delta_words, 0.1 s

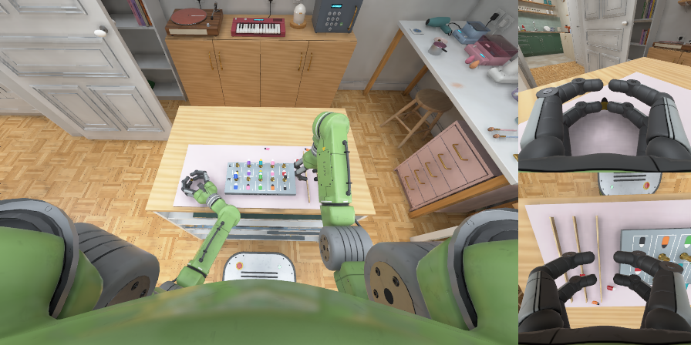R 195 632 333, 0 100 -8, -100 0 2, 23, tips 19 -20 131, 18 19 130, -18 20 130, -18 -20 130. L -296 697 363, -73 7 68, 68 0 73, 6, tips 18 12 130, 18 -10 129, -18 -11 130, -18 11 131. Base. Camera 744, 0 87 48, 100 0 0

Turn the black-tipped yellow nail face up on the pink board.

R right 0t500499500i500500500m500500500r500500500 L down 2 tipaway 0 close 1i500500500m500502499r500497498 B500500500
